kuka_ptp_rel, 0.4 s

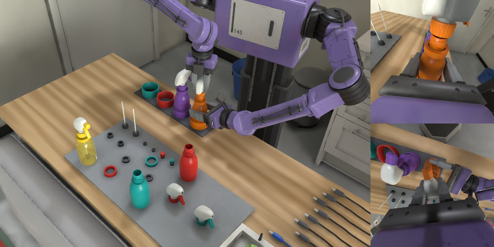R joints 118 34 68 123 81 88 -139, 376 -70 180, 0 0 -100, -25 97 0, 29. L joints 88 31 53 104 35 -35 49, 376 -73 77, -18 -95 -26, -98 19 0, 57. Torso joints 807. Base. Camera 1284 444 945, -63 -40 -67, -54 84 0

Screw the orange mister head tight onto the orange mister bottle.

R: PTP_REL {A1 -0.91, A2 -0.24, A3 -0.68, A4 0.06, A5 -0.85, A6 -1.02, A7 0.76}
R: GRIP(18.8)
L: GRIP(54.5)
